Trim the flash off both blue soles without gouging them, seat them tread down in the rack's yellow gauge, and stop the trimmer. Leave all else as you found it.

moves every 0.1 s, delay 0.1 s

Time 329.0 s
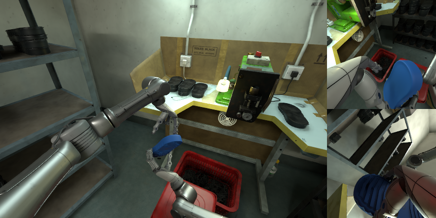C532 R494648379486461591413462470104t509489632i525611635m506608635r489608631e578637282 L502619384480590461418463457104t509510633i526388635m507387635r489457571e436578328 E500532

Rt503537503 L499501497
R500499499499500499500t503537503
Rt503537503
Rt503537503
Rt503537503
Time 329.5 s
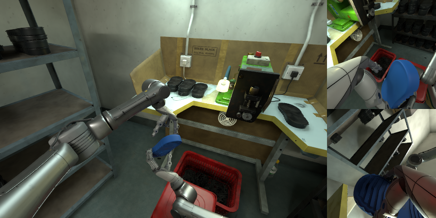C532 R494648379486461591412462470104t509489632i525611635m506608635r489608631e578637281 L502620383480590460418463457104t509510633i526388635m507387635r489457571e434579327 E500532

Rt503537503
Rt503537503
Rt503537503
Rt503537503
Rt503537503
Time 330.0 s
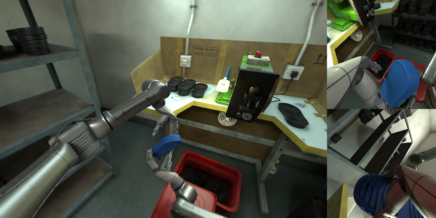C532 R494648379486461591412462470104t509489632i525611635m506608635r489608631e578637282 L502620383480590460418463457104t509510633i526388635m507387635r489457571e434579327 E500532

Rt503537503
Rt503537503
Rt503537503
Rt503537503
Rt503537503
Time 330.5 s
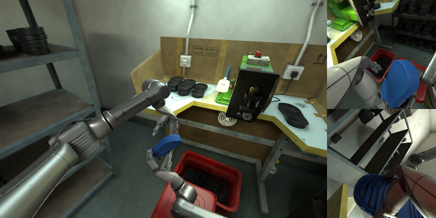C532 R494648379486461591412462470104t509489632i525611635m506608635r489608631e578637282 L502620383480590460418463457104t509510633i526388635m507387635r489457571e434579327 E500532

Rt503537503
Rt503537503
Rt503537503
Rt503538503
Rt503538503
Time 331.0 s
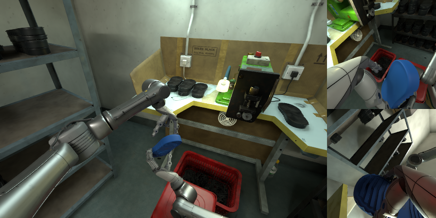C532 R493648379486461591412462470104t509489632i525611635m506608635r489608631e578637282 L502620383480590460418463457104t509510633i526388635m507387635r489457571e434579327 E500532

Rt503538503 L500500498
Rt503538503 L500501496
Rt503538503 L500503494
Rt503538503 L500505492
Rt503538503 L500506490
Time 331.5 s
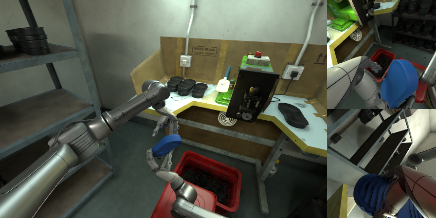C532 R493648379486461591412462470104t509489632i525611635m506608635r489608631e578637282 L502621382480590460418463457104t509510633i526388635m507387635r489457571e434580327 E500532

Rt503538503 L501506489
Rt503538503 L501507489501500500500
Rt503538503 L501507490
Rt503538503 L500506490
Rt503538503 L500506490
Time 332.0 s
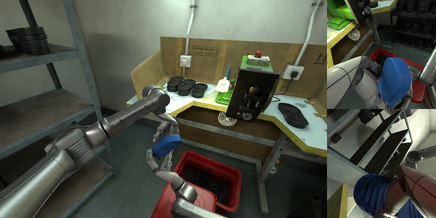C532 R494648379486461591412462470104t509489632i525611635m506608635r489608631e578637282 L502625377480590461418463456104t509510633i526388635m507387635r489457571e430585325 E500532

Rt503538503 L500505491
Rt503538503 L501504493
Rt503538503 L500502496
Rt503538503
Rt503538503
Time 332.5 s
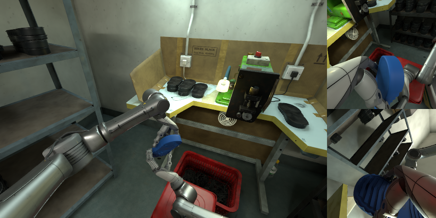C532 R494648379486461591412462470104t509489632i525611635m506608635r489608631e578637282 L503628374480590461418463456104t509510633i526388635m507387635r489457571e429588324 E500532

Rt503538503
Rt503538503
Rt503538503 Lt500499501
Rt503538503 Lt501493501i500504501m500504500
Rt503538503 Lt501492501i500505501m500505500
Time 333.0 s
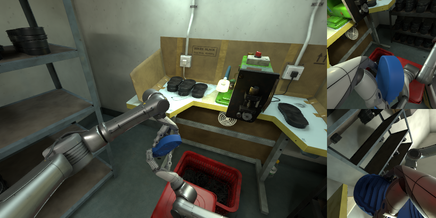C532 R493648379486461591412462470104t509489632i525611635m506608635r489608631e578637282 L502628374480590461418463456104t509510633i526387635m507387635r489457571e429588324 E500532

Rt503538504i499482504 Lt500499500i500501500
Rt503538504i499483504r500496500 Li500498500m500505500
Rt503539504 Lt500498502i500502501m500501500
Rt503539504m500488501 Lt500480505i500511503m500508501r500500499
Rt503540504r500496500 Lt501463504i499520503m500516500r500500497
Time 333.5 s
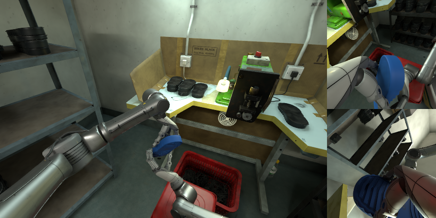C532 R493648379486461591413462470104t508487632i525612635m506606635r489606631e578637282 L502628374480590461418463456104t509511632i526388635m507392635r489457571e429588324 E500532

Rt504540504 Lt501454502i499524503m500522499
Rt504540504m500489500r500495500 Lt500458500m499522498r500500497
R500498500t504540504 L500499499501500500500t500461499i498521501m499525498r500500497
Rt504540504i498482504 Lt499462499r500500497
Rt504540504r500495501 Lt499463499r500500497
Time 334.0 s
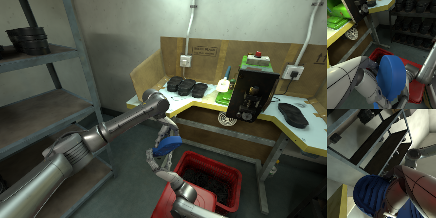C532 R493648379486461591413462470104t508487632i525612635m506606636r489606631e578637282 L503628374480590461418463457086t510498636i526397637m507395636r489457567e428588324 E500532

Rt504540504r500494501 Lt499462499r500499497
Rt503536504i498483503m501490500r500495501 Lt498462499r500499497
Rt501516503i499493502m500496500r500498500 Lt498462499r500499497
Rt500499500i500501500m500500501r500500499 Lt498463499i499519501m500525498r500499498
Ri500502499m500500501r500501500 Lt498463499
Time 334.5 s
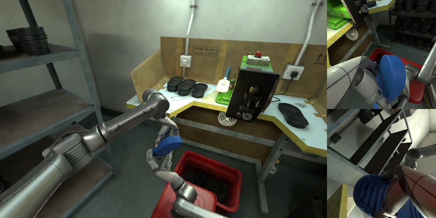C532 R494648379486461591413462470104t508487632i525610635m506607635r489606631e578637282 L503628374480590462418464457086t510498636i526398637m507395636r489455562e428588324 E500532

R500499499500500500500i500501500m500501500 Lt497463499r499498499
Rt500501500r500502500 Lt497463499
Rt500501500i500504498m500502499r500502500 Lt497463499
Rt500498499i500507496m500507499r500506500 Lt497463499
Rt500495497i499511492m500512496r500512497 Lt497463499
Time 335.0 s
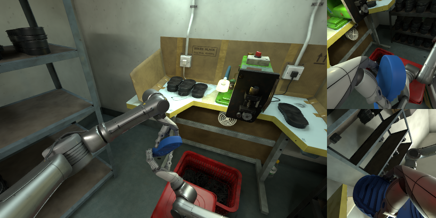C532 R493648379486461591413462470104t508484631i526614634m506608636r489608630e578637282 L503628374480590462418464456086t510498636i526398636m508395636r488453560e428588324 E500532

Rt499493495i499515488m500513494r500514494 Lt496463499
Rt500496497i500514490 Lt496463499
Rt500499499i500503498m500505497 Lt496463499
Ri500496503 Lt496464499
Ri500493504 Lt496464499
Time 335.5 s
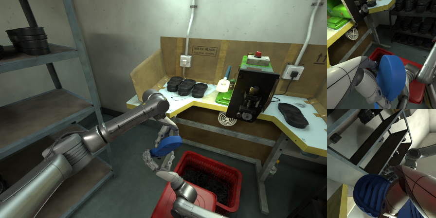C532 R494648379486461591413462470104t507478627i525630624m506623629r488624625e578637282 L502628374480590462418463456086t510498636i526398636m508395636r488453560e428588324 E500532

Ri500496503 Lt496464499
R500500495 Lt496463499m499525498
R501503489 Lt495464499
R503506477499500501500 Lt495464499
R504507465497500503500 L499497498500501500500t495464499
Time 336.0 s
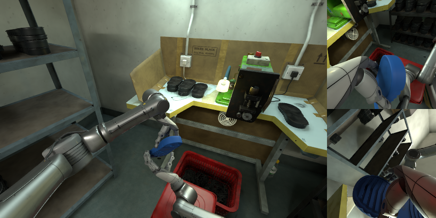C532 R494648377486461591413462470104t507478627i525623628m506624629r488624625e579638280 L503628374480590462418463456086t510499636i526398637m507396636r488453560e428588324 E500532

R501496460492499509500 L493491495503504499500t495464499
R496479463485499516500e511514461 L486484492506508498500t495464499
R495469467481499520500 L479479491509510496500t494464499
R499470468479498522500 L475477490510512495500t494464499
R505479468479498522500 L472477489511513495500t494464498
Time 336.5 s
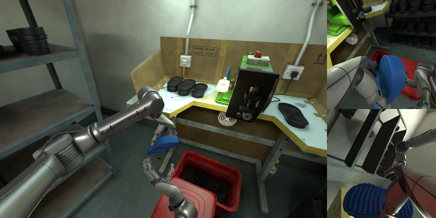C532 R494644360491478597423440479104t507478627i525623629m506624629r488624625e584645261 L498623372480593471413469462086t510499636i526398637m507396636r488453560e421588323 E500532

R509488468479497522500 L469477488512513495500t494464498
R516501467479497522500e502506450 L465478486513513494500t494464498
R521512466479497522500e509501452 L460479486514513493500t494464499
R526525466479497522500e515496457 L456480484516513493500t493464499
R528535467479498522500e520493464 L453480483517513493500t493464499
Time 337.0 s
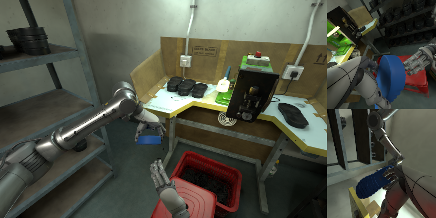C532 R500642344488514598453412506104t507478627i525623629m506624629r488624625e585650234 L481612367486599498403486478085t510499635i526399637m507396636r488453560e399589314 E500532

R526540469480498523500 L452480481518512494500t493464499i499518501
R522541470482498524500 L453481479518512494500t493464499
R516538473483498525500 L456481478518512494500t493464499
R509531477484499526500 L459481478517512495500t493464498
R501522480485499527500 L463482479516511496500t493464498
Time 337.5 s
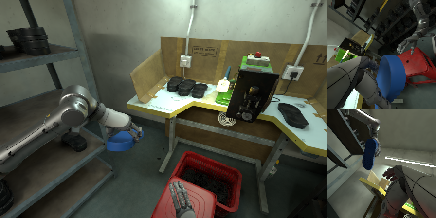C532 R511663328471538588491408537104t507478627i525623629m506624629r488624625e595646219 L458602358501595532400502498085t510499635i527399637m508397636r488453560e373590293 E500532

R494515482487499528500 L467482479514510496500t493464498m499524498
R488507485488499528500e492502494 L471482479513510497500t493464499
R484501486488499528500e490503495 L474482480513510497500t493463499
R481495487488499529500 L476482480512509497500t493463499
R478490488489499529500 L478482480511509498500t493463499
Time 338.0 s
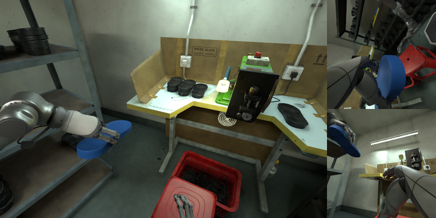C532 R507670319449538577533426558104t507478627i525623629m506624629r488624625e592646214 L442593349515582554402506519085t510500635i527400637m508397636r488453560e358587270 E500532

R477487490491498527500 L481483482509508498500t493463499
R478486492492498524500 L485485485508508498500t493463499
R483489494494499518500 L489488489506506499500t493463499
R488492496497499512500 L493492493504503499500t493463499
R495495497499499506500 L497495496t493463499
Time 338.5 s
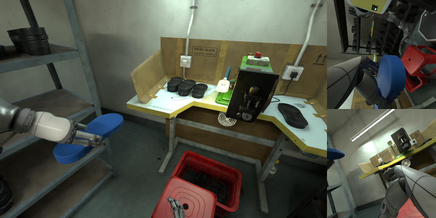C532 R495663314433524571558458569104t507478627i525623629m506624629r488624625e584648211 L433585341526572564406505533085t510500635i527400637m508397636r488453560e353587257 E500532

Lt493463499
R500499499 L501498499500501500500t493463499
Lt493463499
Lt493463499
Lt493463499
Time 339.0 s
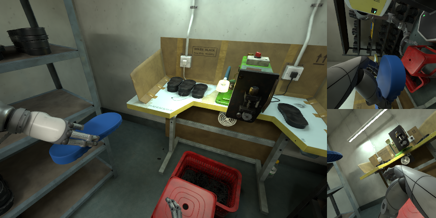C532 R493662313432521570560462570104t507478627i525623629m506624629r488624625e583648211 L433584340528571565406505535085t510500635i527400637m508397636r488453560e352587256 E500532

Lt493463499
R502500500 Lt493463499
L502498500t493463499
R502500500 Lt493463499m499523499
Lt493463499
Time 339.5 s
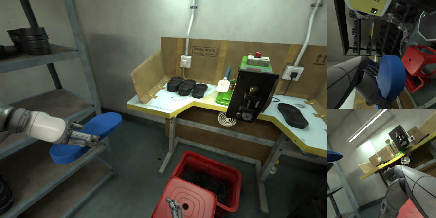C532 R494662313432521570560461570104t507478627i525623629m506624629r488624625e583648211 L433584340528571565406505535085t510500635i527400637m508397636r488453560e353587256 E500532

Lt493463499
Lt493463499
Lt493463499m499524498
Lt493463499 B500500499
Lt493463499 B500500496
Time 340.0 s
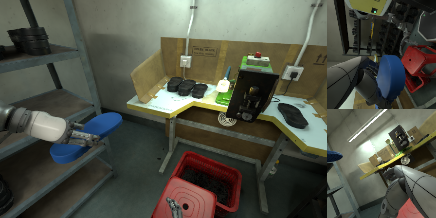C532 R494663313432521570560461570104t507478627i525623629m506624629r488624625e584648211 L433584340528571565406505535085t510500635i527400637m508397637r488453560e353587256 E500532

Lt493463499 B500500489
Lt493463499 B500500481
Lt493463499 B500500474
Lt493463499 B500500467
Lt493463499 B500500460
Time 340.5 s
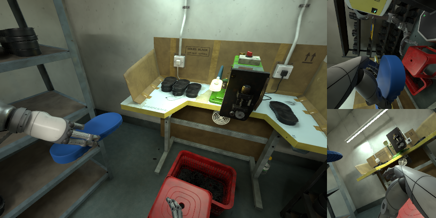C532 R494663314432521570560461570104t507478627i525623629m506624629r488624625e584648211 L433584340528571565406505535085t510500635i527400637m508397637r488453560e353587256 E500532

Lt493463499 B500500454
Lt493463499i499517501 B500500448
Lt493463499 B500500442
Lt493463499 B500500436
Lt493463499 B500500431
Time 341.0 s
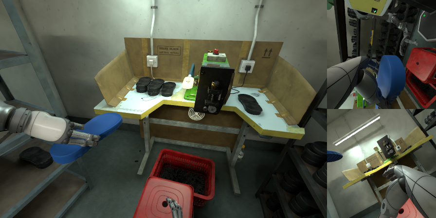C532 R494663314432521570560461570104t507478627i525623629m506624629r488624625e584648211 L433584340528571565406505535085t510500635i527400637m508397637r488453560e353587256 E500532

Lt493463499 B500500427
Lt493463499 B500500423
Lt493463499 B500500419
Lt493463499 B500500416
Lt493463499 B500500414
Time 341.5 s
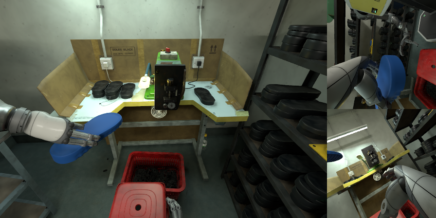C532 R494663313432521570560461570104t507478627i525623629m506624629r488624625e584648211 L433584340528571565406505535085t510500635i527400637m508397637r488453560e353587256 E500532

Lt493463499 B500500413
Lt493463499 B500500412
Lt493463499 B500500411
Lt493463499 B500500411
Lt493463499 B500500412
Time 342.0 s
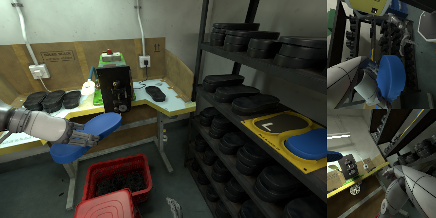C532 R494663313432521570560461570104t507478627i525623629m506624629r488624625e584648211 L433584340528571565406505535085t510500635i527400637m508397637r488453560e353587256 E500532

Lt493463499 B500500414
Lt493463499 B500500416
Lt493463499 B500500418
Lt493463499 B500500421
Lt493463499 B500500425
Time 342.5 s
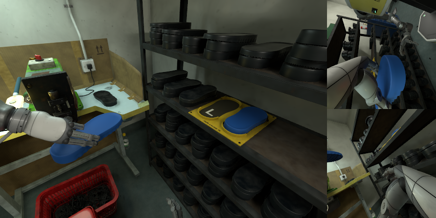C532 R494663313432521570560461570104t507478627i525623629m506624629r488624625e584648211 L433584340528571565406505535085t510500635i527400637m508397637r488453560e353587256 E500532

Lt494463499 B500500430
Lt494463499 B500500434
Lt494463499 B500500439
Lt494463499 B500500445
Lt494463499 B500500452
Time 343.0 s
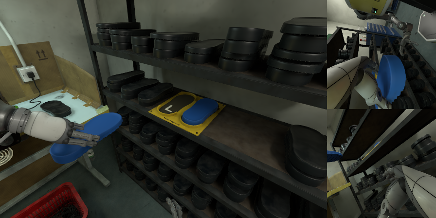C532 R494663313432521570560461570104t507478627i525623629m506624629r488624625e584648211 L433584340528571565406505535085t510500635i527400637m508397637r488453560e353587256 E500532

Lt494463499 B500500457
Lt494463499 B500500464
Lt494463499 B500500471
Lt494463499 B500500478
Lt494463499 B500500485
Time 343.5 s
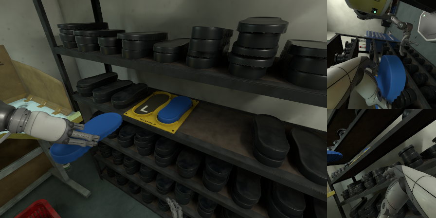C532 R494663313432521570560461570104t507478627i525623629m506624629r488624625e583648211 L433584340528571565406505535085t510500635i527400637m508397637r488453560e352587256 E500532

Lt494463499 B500500493
Lt494463499
Lt494463499i499518501
Lt494463499
Lt494463499
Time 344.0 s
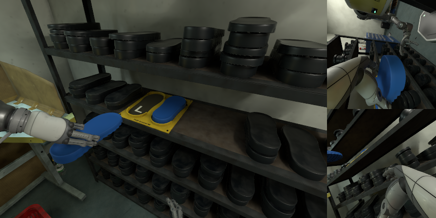C532 R494663313432521570560461570104t507478627i525623629m506624629r488624625e584648211 L433584340528571565406505535085t510500635i527400637m508397637r488453560e353587256 E500532

Lt494463499m499523498
Lt494463499
Lt494463499
Lt494463499
Lt494463499
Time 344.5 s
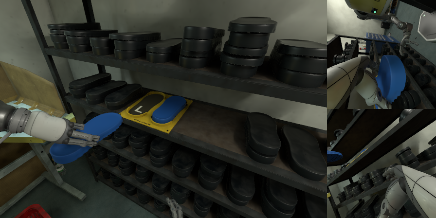C532 R494663313432521570560461570104t507478627i525623629m506624629r488624625e584648211 L433584340528571565406505535085t510500635i527400637m508397637r488453560e353587256 E500532

Lt494463499
Lt494463499
Lt494463499
Lt494463499
Lt494463499
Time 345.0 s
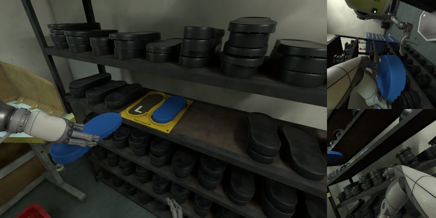C532 R494663313432521570560461570104t507478627i525623629m506624629r488624625e584648211 L433584340528571565406505535085t510500635i527400637m508397637r488453560e353587256 E500532

Lt495463499
Lt495463499
Lt495463499
Lt495463499
Lt495463499
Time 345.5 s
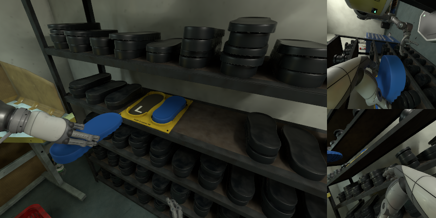C532 R494663313432521570560461570104t507478627i525623629m506624629r488624625e584648211 L433584340528571565406505535085t510500635i527400637m508397637r488453560e353587256 E500532

Lt495463499
Lt495463499
Lt495463499
Lt495463499
Lt495463499
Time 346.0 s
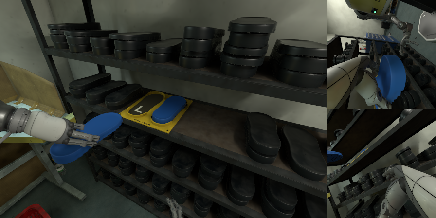C532 R494663313432521570560461570104t507478627i525623629m506624629r488624625e584648211 L433584340528571565406505535085t510500635i527400637m508397637r488453560e353587256 E500532

Lt495463499
Lt495463499i498518501
Lt495463499
Lt495463499
Lt495463499
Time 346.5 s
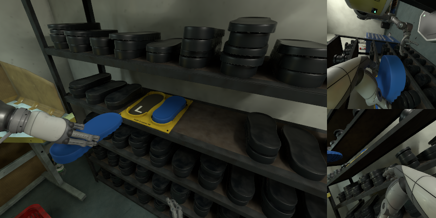C532 R494663313432521570560461570104t507478627i525623629m506624629r488624625e584648211 L433584340528571565406505535085t510500635i527400637m508397637r488453560e353587256 E500532

Lt495463499
Lt495463499
L502499500t496463499
L504499505t496463499
L508499512t496463499
